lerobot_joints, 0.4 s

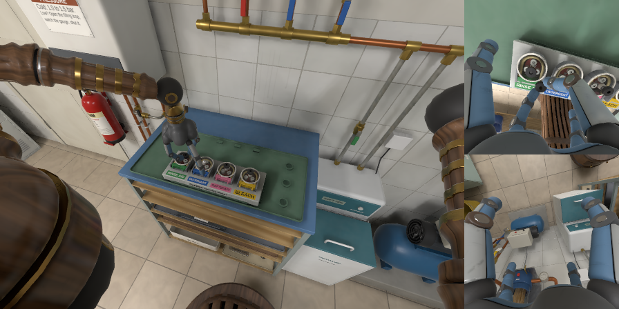R joints 1 96 83 95 -96 -96 -130, 517 -705 260, 0 0 -100, 84 54 0, 195, tips 0 -110 179, 109 0 179, 0 109 179, -109 0 179. L joints 69 108 -108 123 -84 65 20, 549 371 118, 0 0 -100, 87 -50 0, 19, tips 0 18 178, 116 0 177, 1 -20 178, -116 0 177. Torso joints 348. Base. Camera 111 25 710, 63 21 -75, 32 -95 0
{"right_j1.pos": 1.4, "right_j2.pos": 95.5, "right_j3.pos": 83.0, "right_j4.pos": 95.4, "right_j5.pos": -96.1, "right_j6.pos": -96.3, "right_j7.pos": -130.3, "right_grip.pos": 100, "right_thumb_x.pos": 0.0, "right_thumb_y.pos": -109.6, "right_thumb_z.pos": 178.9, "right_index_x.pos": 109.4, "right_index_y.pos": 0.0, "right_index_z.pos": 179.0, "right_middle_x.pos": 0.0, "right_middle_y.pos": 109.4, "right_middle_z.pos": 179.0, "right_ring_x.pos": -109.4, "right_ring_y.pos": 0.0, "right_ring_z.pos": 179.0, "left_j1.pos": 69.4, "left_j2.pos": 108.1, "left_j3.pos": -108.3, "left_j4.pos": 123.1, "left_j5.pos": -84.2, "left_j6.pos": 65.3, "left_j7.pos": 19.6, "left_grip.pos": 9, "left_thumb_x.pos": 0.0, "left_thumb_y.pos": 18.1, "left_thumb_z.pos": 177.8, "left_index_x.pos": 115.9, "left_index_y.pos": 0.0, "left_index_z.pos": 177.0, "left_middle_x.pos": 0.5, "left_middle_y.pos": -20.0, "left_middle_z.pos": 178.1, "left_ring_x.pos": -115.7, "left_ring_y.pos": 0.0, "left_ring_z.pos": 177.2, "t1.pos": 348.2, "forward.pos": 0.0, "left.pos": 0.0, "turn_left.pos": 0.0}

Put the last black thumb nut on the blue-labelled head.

{"right_j1.pos": 1.4, "right_j2.pos": 95.6, "right_j3.pos": 83.0, "right_j4.pos": 95.5, "right_j5.pos": -96.1, "right_j6.pos": -96.4, "right_j7.pos": -130.4, "right_grip.pos": 100, "right_thumb_x.pos": 0.0, "right_thumb_y.pos": -109.6, "right_thumb_z.pos": 178.9, "right_index_x.pos": 109.4, "right_index_y.pos": 0.0, "right_index_z.pos": 179.0, "right_middle_x.pos": 0.0, "right_middle_y.pos": 109.4, "right_middle_z.pos": 179.0, "right_ring_x.pos": -109.4, "right_ring_y.pos": 0.0, "right_ring_z.pos": 179.0, "left_j1.pos": 61.7, "left_j2.pos": 107.2, "left_j3.pos": -108.2, "left_j4.pos": 123.1, "left_j5.pos": -84.8, "left_j6.pos": 65.6, "left_j7.pos": 27.4, "left_grip.pos": 2, "left_thumb_x.pos": 0.0, "left_thumb_y.pos": 9.9, "left_thumb_z.pos": 173.4, "left_index_x.pos": 115.8, "left_index_y.pos": 0.0, "left_index_z.pos": 177.1, "left_middle_x.pos": -0.6, "left_middle_y.pos": -7.1, "left_middle_z.pos": 171.6, "left_ring_x.pos": -115.6, "left_ring_y.pos": 0.0, "left_ring_z.pos": 177.3, "t1.pos": 348.2, "forward.pos": 0.1, "left.pos": 0.0, "turn_left.pos": 0.0}
